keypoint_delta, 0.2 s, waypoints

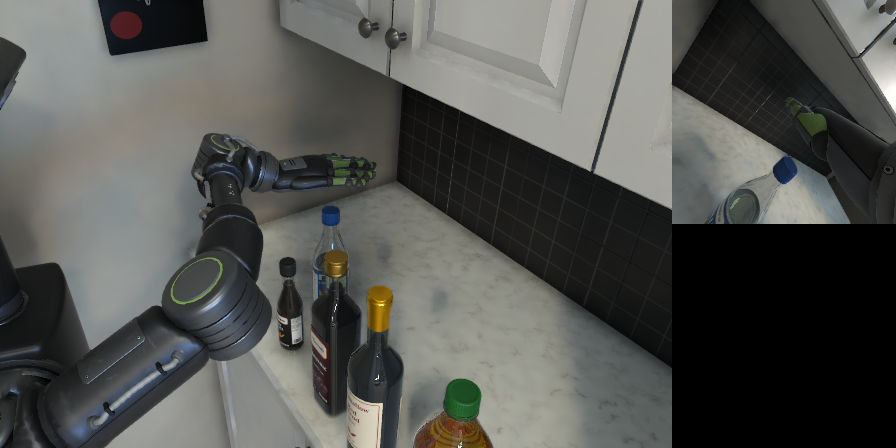R -13 490 827, 43 88 20, 84 -47 27, 25, tips 54 94 69, 28 130 89, 5 140 91, -18 131 90, -42 113 77. Camera 737, 0 55 84, 100 0 0

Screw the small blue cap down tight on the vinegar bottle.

done
